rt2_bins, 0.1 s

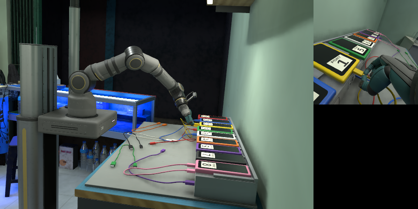R 578 132 921, 50 0 -87, 1 -100 0, 0, tips 15 32 90, 16 44 91, 6 36 61. Base. Camera 618 -1252 1250, -16 97 -17, 98 17 6

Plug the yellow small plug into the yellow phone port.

0 129 128 128 130 128 126 253 128 128 128 128 128 128 128 128 127 128 128 128
